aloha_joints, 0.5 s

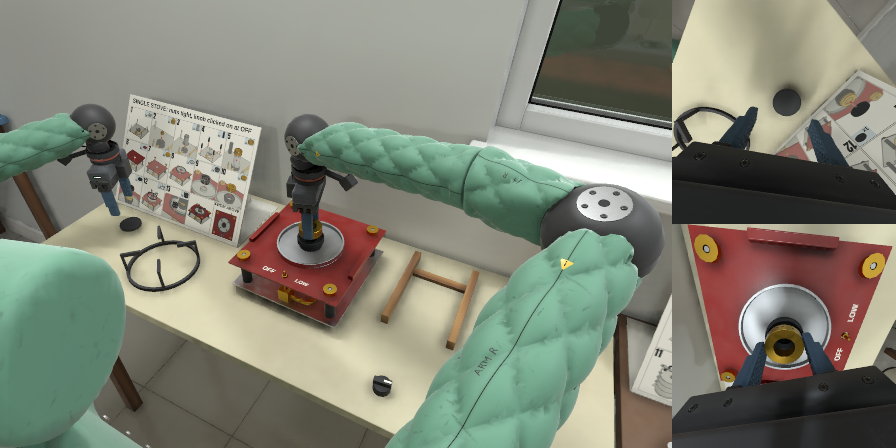R joints 110 8 -100 99 -72 80 147, 643 219 143, 0 0 -100, -86 -51 0, 51. L joints 99 106 -90 121 92 -98 -35, 447 685 89, 0 0 -100, 77 64 0, 71. Torso joints 460. Base. Camera 121 -279 731, 60 49 -63, 64 -76 2
[1.728, 1.857, -1.579, 2.118, 1.599, -1.714, -0.612, 0.65, 1.915, 0.136, -1.739, 1.724, -1.258, 1.404, 2.569, 0.46, 0.460, 0.000, 0.000, 0.000]

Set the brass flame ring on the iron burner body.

[1.728, 1.857, -1.579, 2.118, 1.599, -1.714, -0.613, 0.65, 1.907, 0.136, -1.751, 1.730, -1.269, 1.390, 2.572, 0.41, 0.460, 0.000, 0.000, 0.000]
